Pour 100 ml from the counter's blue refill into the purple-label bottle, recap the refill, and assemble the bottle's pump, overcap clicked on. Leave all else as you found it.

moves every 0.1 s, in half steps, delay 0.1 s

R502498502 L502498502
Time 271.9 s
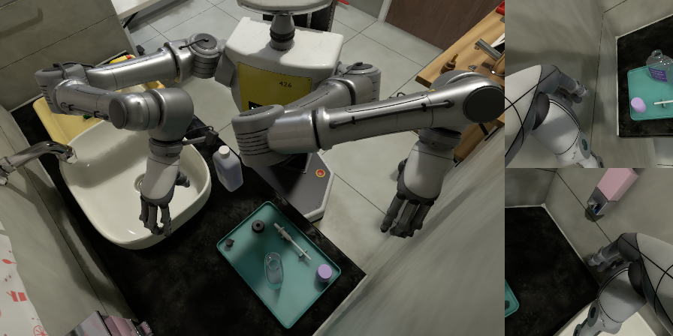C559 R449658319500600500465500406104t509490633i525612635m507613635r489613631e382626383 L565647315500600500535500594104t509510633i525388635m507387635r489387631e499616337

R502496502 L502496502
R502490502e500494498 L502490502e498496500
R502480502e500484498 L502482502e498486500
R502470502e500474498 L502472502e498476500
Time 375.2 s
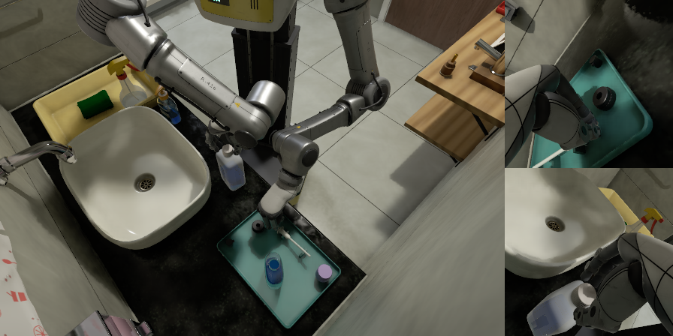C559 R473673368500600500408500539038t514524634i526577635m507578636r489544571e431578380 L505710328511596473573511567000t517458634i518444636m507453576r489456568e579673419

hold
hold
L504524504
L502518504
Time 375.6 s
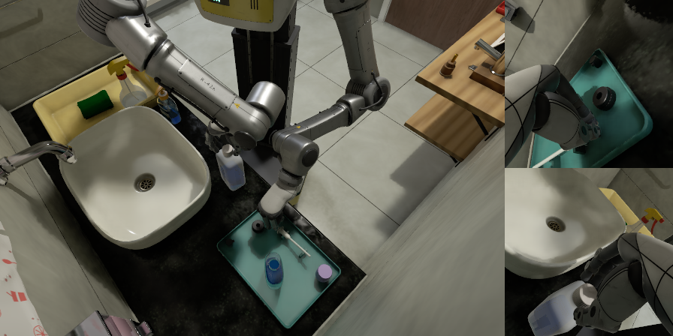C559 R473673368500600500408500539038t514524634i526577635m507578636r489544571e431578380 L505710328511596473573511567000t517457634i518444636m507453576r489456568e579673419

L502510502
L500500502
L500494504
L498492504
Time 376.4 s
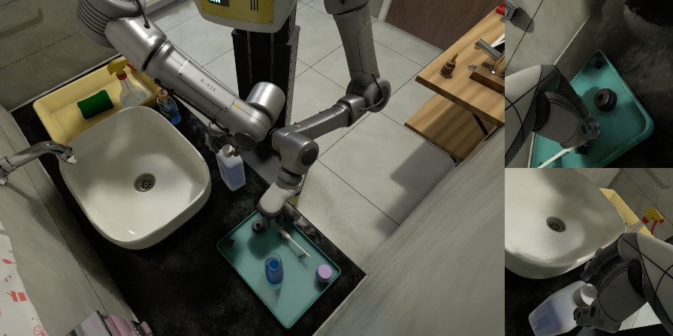C559 R473673368500600500408500539038t514524634i526577635m507578636r489544571e431577380 L504709329511596474573510568000t517457635i518446635m507453576r489456568e579673419

L504520502t501491497
L504522500t501491497
L502516498
L502514500t501490497i502509497m500500499
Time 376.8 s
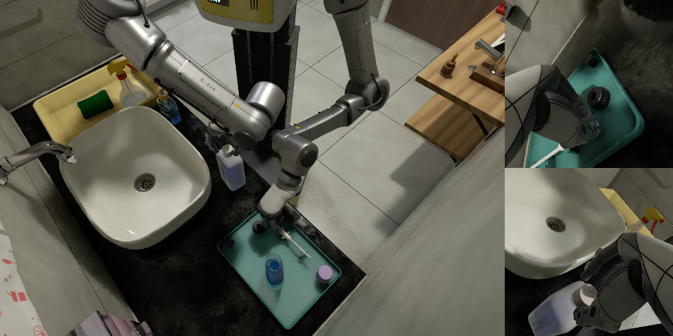C559 R473673368500600500408500539038t514524634i526577635m507578636r489544571e431577380 L505711329511596474573510568000t517456634i518446635m507453577r489456568e578674420

L502516500t501489497i502511496
Lt501488496i502513495r500500499
Lt501487496i502514495
Lt501486495i502515494m500499499
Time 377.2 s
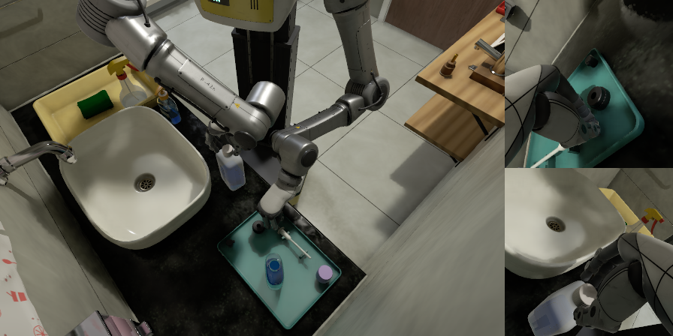C559 R473673368500600500408500539038t514524634i526577635m507578636r489544571e431578380 L505711329511596474573510568000t518456634i518445636m507453576r489456567e578674420

Lt502485494i503517493
Lt501484494i503518493m500500499r500500499
L502518500t502483493i504519492m500500499
L502520500t502482493i503520491
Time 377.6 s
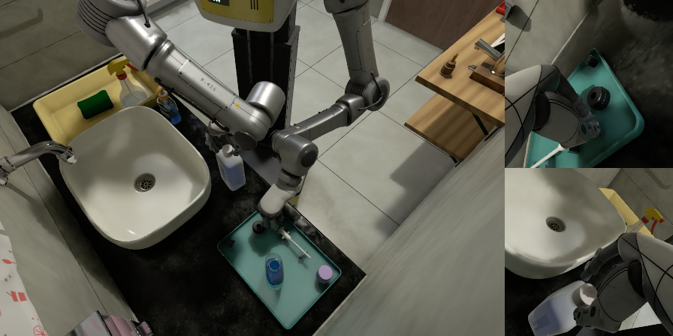C559 R473673368500600500408500539038t514524634i526577635m507578636r489544571e431578380 L505711329511596474573510568000t518455634i520445636m507453575r489456566e578674420

L502522500t502480493i502521491m500500499
Lt502479492r500500499
Lt502478492i504523490m500500499
Lt503477491i505524489
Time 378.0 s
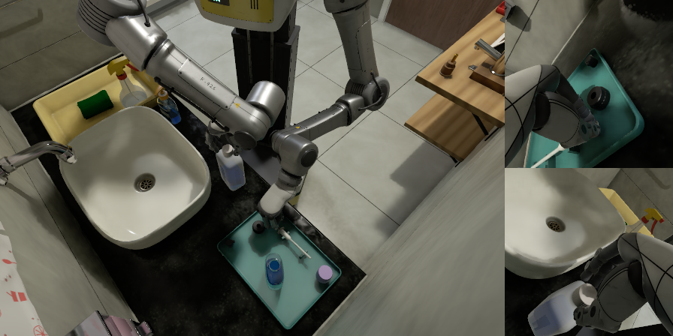C559 R473673368500600500408500539038t514524634i526577635m507578636r489544571e431578380 L505711329511596474573510568000t518455634i518445635m507453574r489456566e578674420

Lt503475490i505525488m500500499
Lt503474489i505526487r500499499
L502524500t503473488i505527486m500500499
L502526500t503472488i505528486
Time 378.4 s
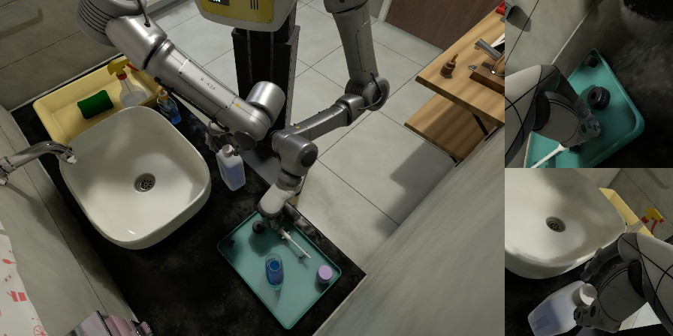C559 R473673368500600500408500539038t514524634i526577635m507578636r489544571e431578380 L505711329511596474573510568000t518455634i518446635m507453573r489455565e578674420

L502528500t504471487i506529485
Lt504470486i506530484m500500499r500500499
L502528498t504469486i506532483
Lt504468485i507533482
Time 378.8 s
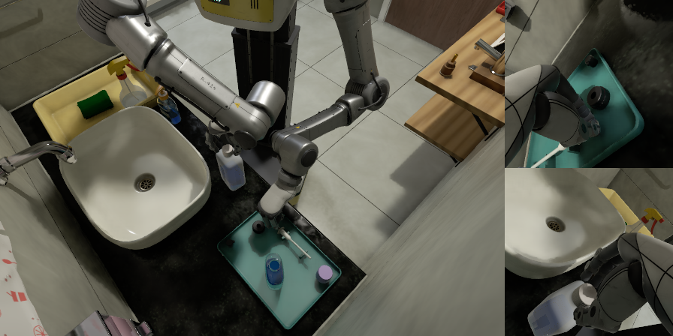C559 R473673368500600500408500539038t514524634i526577635m507578636r489544571e431578380 L505711329511596474573510568000t518455634i518445635m507453572r489455564e578674420

Lt504467484i507533481
Lt504466483i507534480m500499499r500500499
Lt504465483i507535480
L502530500t505464482i508536479
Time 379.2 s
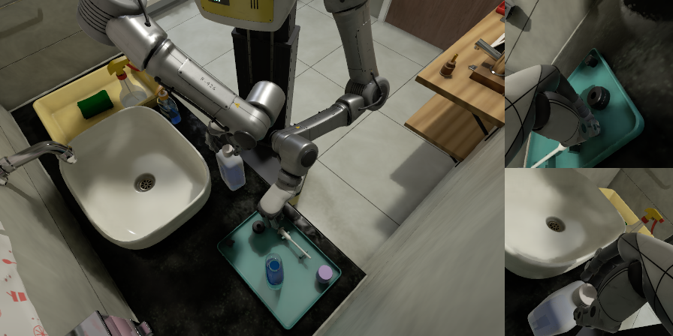C559 R473673368500600500408500539038t514524634i526577635m507578636r489544571e431578380 L505711329511596474573510568000t518455634i518446635m507452571r489455563e578674420

L502532500t505464481i508537478m500500499
L502534498t505463480i508538477r500499499
L502536498t505462479i508539476m500500499
Lt505461478i509540475
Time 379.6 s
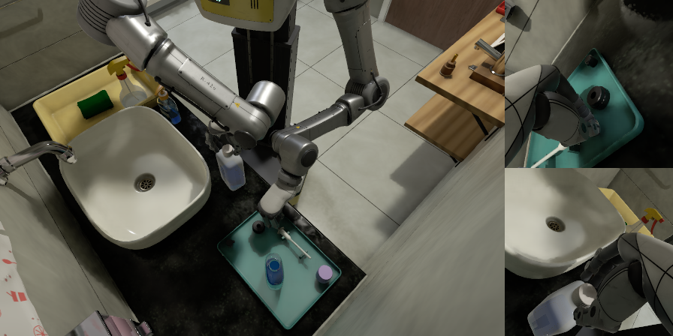C559 R473673368500600500408500539038t514524634i526577635m507578636r489544571e431578380 L505711329511596474573510567000t518454634i518445635m507452570r489454562e578674420

Lt505461478i509541474m500500499
Lt505460477i509542473
Lt506459476i510543472m500500499r500500499
L500534498t506458475i510543471
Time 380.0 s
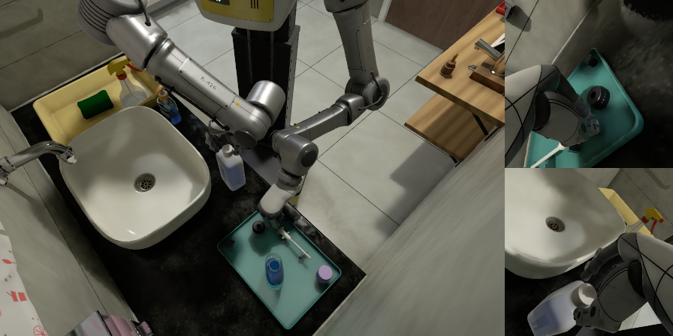C559 R473673368500600500408500539038t514524634i526577635m507578636r489544571e431578380 L505711329511596474573510567000t518454634i518445636m507452569r489454562e578674420

L500526500t506458474i510544470
L500516500t506457474i510545469m500500499
L500502502t506457474
L500490502t506457474
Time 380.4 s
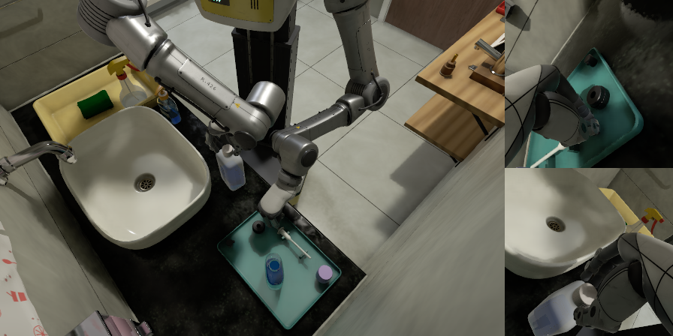C559 R473674368500600500408500539038t514524634i526577635m507578636r489544571e431578380 L505712329511596474573509568000t518454634i518445636m507452568r489454561e579674420

L498476502t506457474
L500466502t504467483i507535481
L504468500t503473487i506530485
L506476498t502480491i504524489m500500501
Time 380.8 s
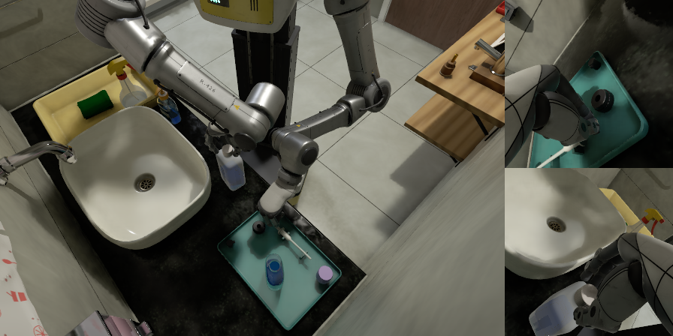C559 R472673368500600500408500539038t514524634i526577635m507578636r489544571e431577380 L505707329511596474573510568000t518453634i518444636m507452568r489454561e580673419

L502488498t502479491i504523490r500500501
Lt503473488i506529486m500500502
L498498502t504466482i507535480m500500501
Lt504465481i507536479
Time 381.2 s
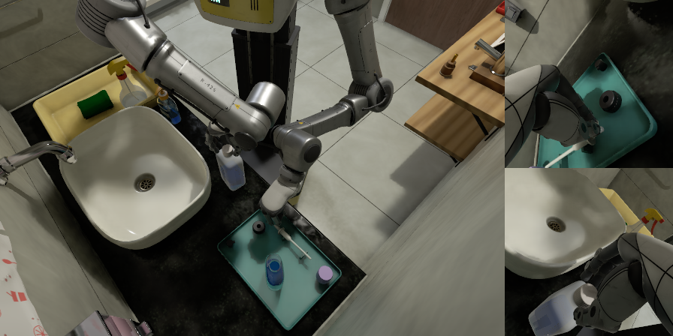C559 R473673368500600500408500539038t514524634i526577635m507578636r489544571e431577380 L506705328511596474573510568000t518454634i518445636m507452569r489454561e580672418

L500498502t504467483i507533482
Lt507468483m500500499r500500499
Lt505474487i505526486m500499497r500499497
Lt504481491i504520491
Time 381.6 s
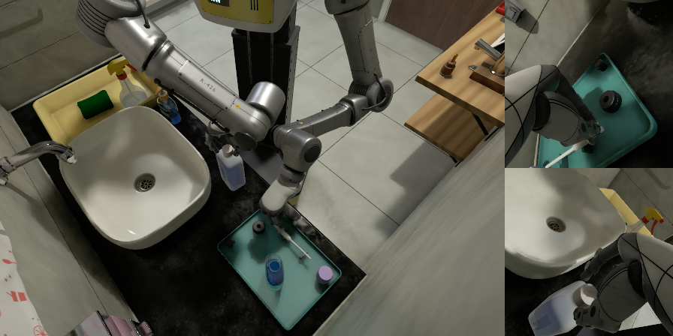C559 R473673368500600500408500539038t514524634i526577635m507578636r489544571e431577380 L506705328511596474573510568000t518454634i518445636m507452569r489454561e580672418

Lt503486493i503515493m500499497
L500500502t501494496i502507497m500499497r500499498
L500504498t500499498i501501499m500500499r500499499
L502510496t500499499m500501503r500501502
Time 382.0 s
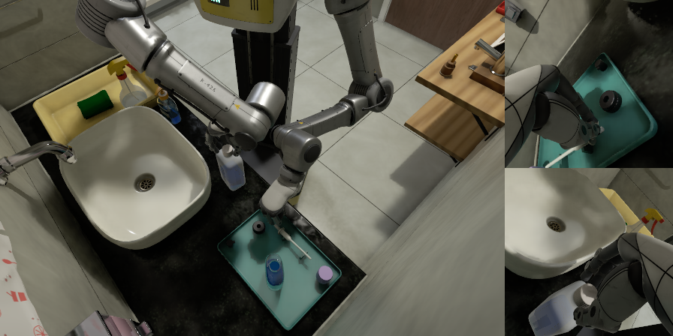C559 R473673368500600500408500539038t514524634i526577635m507578636r489544571e431577380 L506705328511596474573510568000t518455633i519444635m507450565r489453558e580672418

L504516494t500499499i500501500m500502506r500502504
L504520494i500502500m500502506r500502505
L502520498t499504500i499497501m500501507r500502507
L500518500t499505501i499498501m499501510r500502510
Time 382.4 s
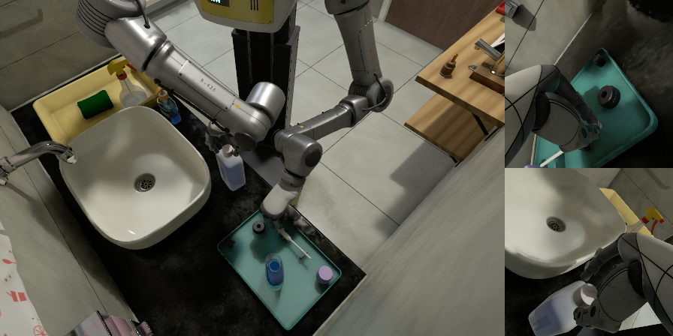C559 R473673368500600500408500539038t514524634i526577635m507578636r489544571e431577380 L507709327511596474573510568000t517457633i519443636m507453571r489455563e580672418

L502518502i499497501
L502518502
L502512502i500503499
L500512502t500499501i500504499
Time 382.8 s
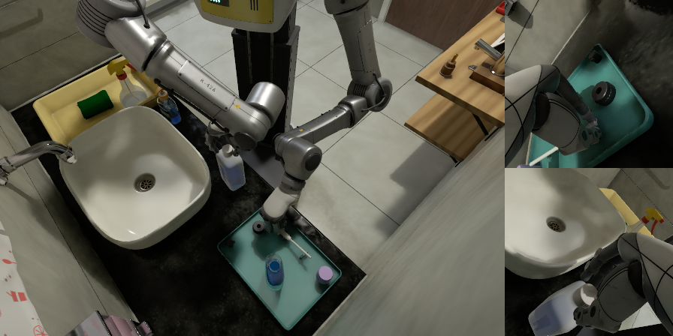C559 R473673368500600500408500539038t514524634i526577635m507578636r489544571e431577380 L507711326511596474573510568000t517461633i518438637m506453580r489457572e580673419

L500512502t500502501
Lt502492497i503518494m500500499r500500499
Lt505476489i507534484m501500497r500500497
Lt508462479i510547471m501500496
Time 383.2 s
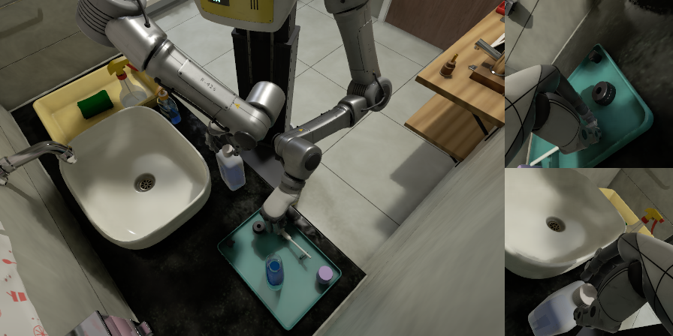C559 R473674368500600500408500539038t514524634i526577635m507578636r489544571e431578380 L507711326511596474573510568000t517461633i518440637m506453580r489457571e580673418

L502508504
L502502504t505475489i506531484m500501500
L500496504t500494499i502508496m500500503r500500502
Lt499505502i499494499m500500504
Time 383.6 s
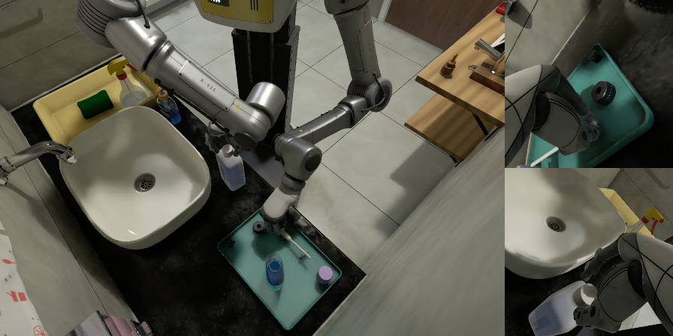C559 R473674368500600500408500539038t514524634i526577635m507578636r489544571e431578380 L507712326511596474573510568000t517458632i518442636m507454577r489457569e580673418

L500496504t499506502i499492499r500500502
Lt499507502i499493499r500500501
L500496502i499496500
L500492502t499505501i500499500
